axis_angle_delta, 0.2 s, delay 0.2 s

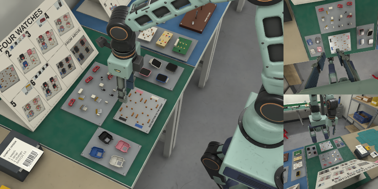R 445 73 208, 0 -1 -100, 9 -100 1, 45. Base. Camera 114 636 1114, 26 -51 -82, -90 -44 0

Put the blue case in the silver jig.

position: 2.3 8.1 -5.2; rotation: 0.31 -0.17 0.93 2.1
base: 0.0 0.0 0.0
